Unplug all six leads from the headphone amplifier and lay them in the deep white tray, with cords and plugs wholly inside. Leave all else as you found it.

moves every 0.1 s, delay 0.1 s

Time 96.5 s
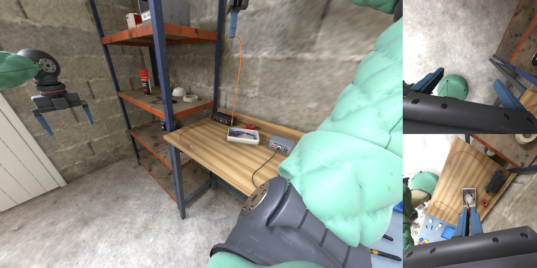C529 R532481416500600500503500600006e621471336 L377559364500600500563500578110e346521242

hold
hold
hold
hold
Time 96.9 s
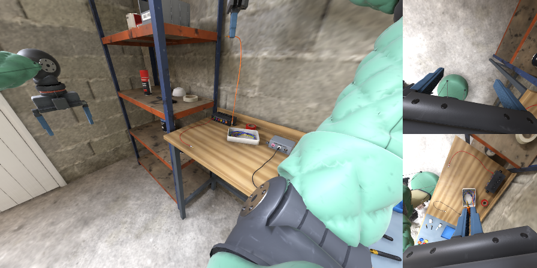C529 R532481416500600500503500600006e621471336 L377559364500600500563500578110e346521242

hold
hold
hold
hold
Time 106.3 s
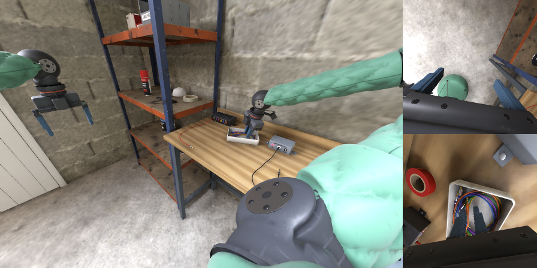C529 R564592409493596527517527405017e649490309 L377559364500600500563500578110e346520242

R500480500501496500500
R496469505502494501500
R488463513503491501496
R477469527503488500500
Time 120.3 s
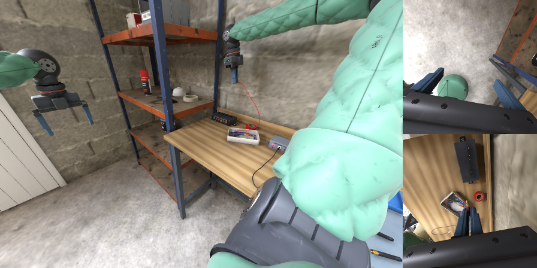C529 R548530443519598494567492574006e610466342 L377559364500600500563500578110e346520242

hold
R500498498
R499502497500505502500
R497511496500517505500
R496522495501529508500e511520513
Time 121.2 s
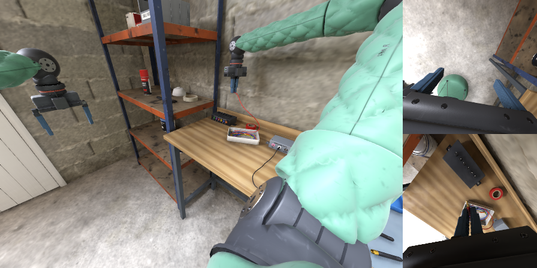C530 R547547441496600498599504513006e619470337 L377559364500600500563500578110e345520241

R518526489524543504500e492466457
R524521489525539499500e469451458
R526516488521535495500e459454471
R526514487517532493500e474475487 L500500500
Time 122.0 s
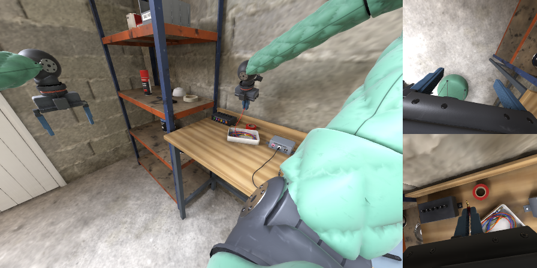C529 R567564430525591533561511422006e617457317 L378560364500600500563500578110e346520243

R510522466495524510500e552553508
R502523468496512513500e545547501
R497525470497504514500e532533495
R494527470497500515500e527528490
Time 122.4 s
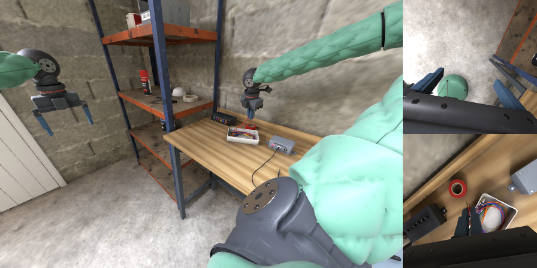C529 R568574417515596523540515410006e636474314 L377559364500600500563500578110e345520242

R491534466498496518500
R489536465498493519500
R491530470498493516500
R493522478499494512500
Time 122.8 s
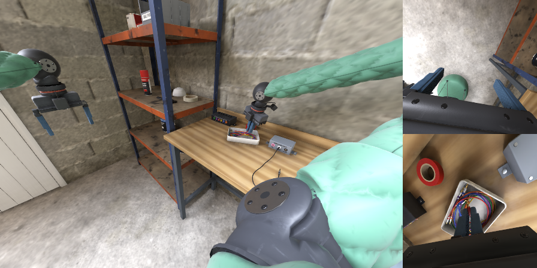C529 R564589404490597520542522412006e648487305 L377559364500600500563500578110e346520243

R495510489
R498502496500499502500
hold
R501498499
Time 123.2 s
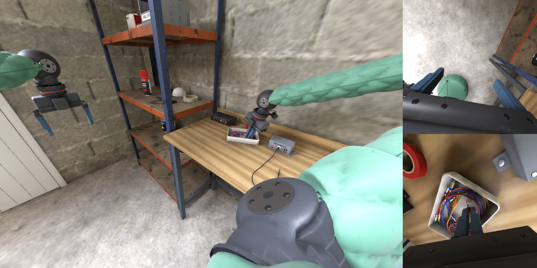C529 R563592401484597519543525413006e651491303 L377560364500600500563500578110e346520243

hold
hold
R502497499
hold
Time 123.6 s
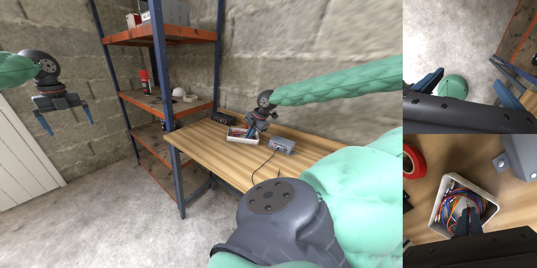C529 R563592401484597519543525413006e651491303 L377559364500600500563500578110e346520243

R501498498
hold
hold
hold
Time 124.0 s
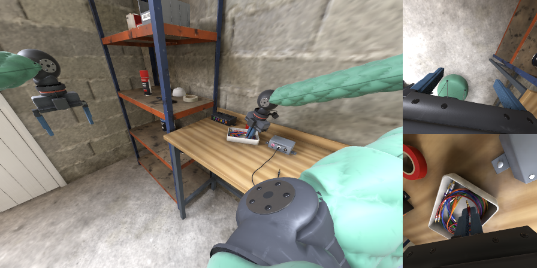C529 R564592401484597519543525413006e651491303 L377559364500600500563500578110e346520243

hold
hold
hold
hold
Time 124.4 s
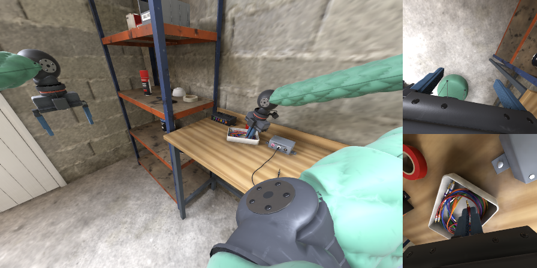C529 R564592401484597519543524413006e651491303 L377559364500600500563500578110e346520243

hold
hold
hold
hold
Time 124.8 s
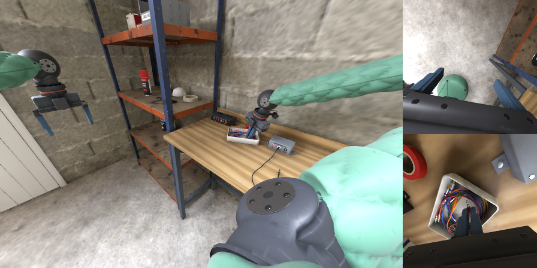C529 R564592401484597519543524413006e651491303 L377559364500600500563500578110e346520243

hold
hold
hold
hold
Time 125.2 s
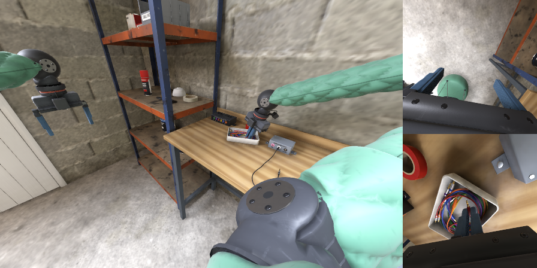C529 R564592401484597519543524413006e651491303 L377559364500600500563500578110e346520243

R501498499500500500511
hold
hold
hold
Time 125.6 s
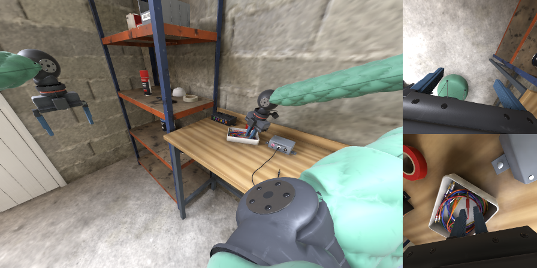C529 R564591401484597519543524413017e651491303 L377559364500600500563500578110e346520243

hold
R500491499499498499500
R500480498497495498540
R497466495495491495540e501505508
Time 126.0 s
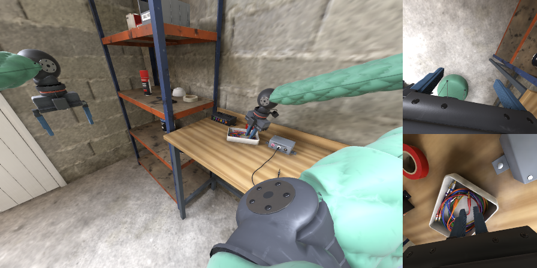C529 R564588401484597517547522414038e651490302 L377559364500600500563500578110e346520243

R492454490493487493522e506516514
R486451484492485491500e501511519
R480456478492484490500e500513527
R479467477494487492500e500515528
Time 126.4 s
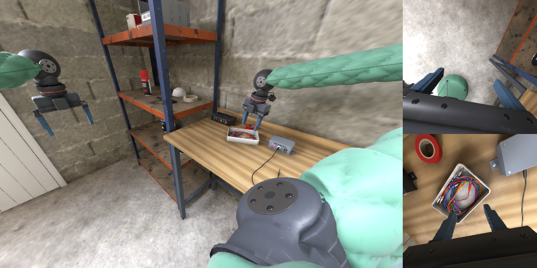C529 R559570396495600504565507424060e652495307 L377559364500600500563500578110e346520243

R483477481496491494500e497508523
R491487487497495496500
R496494493
hold
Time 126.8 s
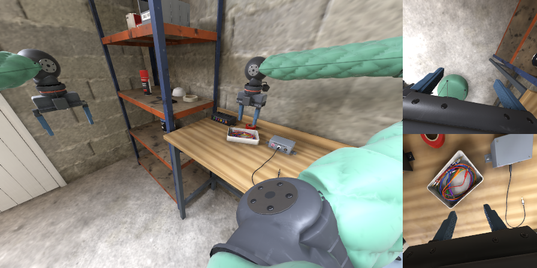C529 R554563390501600500572499430060e652496311 L377559364500600500563500578110e346520243

hold
hold
hold
hold
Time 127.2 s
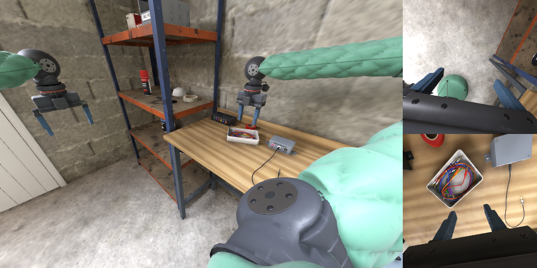C529 R554564390500600499572499430060e652496311 L377559364500600500563500578110e346520243

R499499499
hold
hold
hold
hold
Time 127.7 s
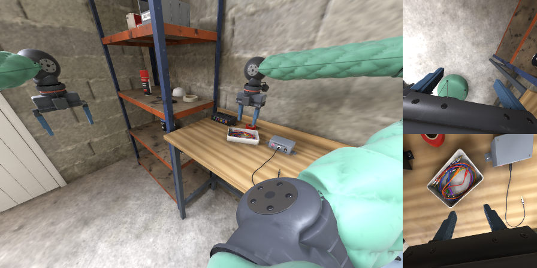C529 R554564390500600499572499430060e652496311 L377559364500600500563500578110e346520243

hold
hold
hold
hold
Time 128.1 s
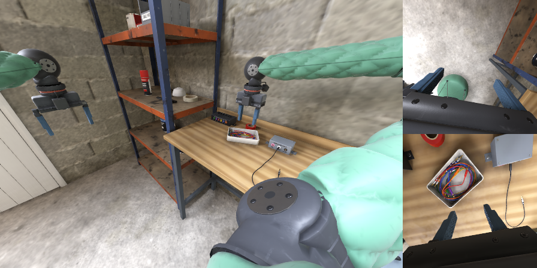C529 R554564390500600500571499430060e652496311 L377559364500600500563500578110e346520243

hold
hold
hold
hold
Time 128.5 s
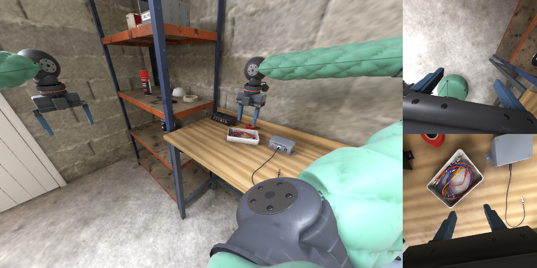C529 R554564390500600500571499430060e652496311 L377559364500600500563500578110e346520243

done
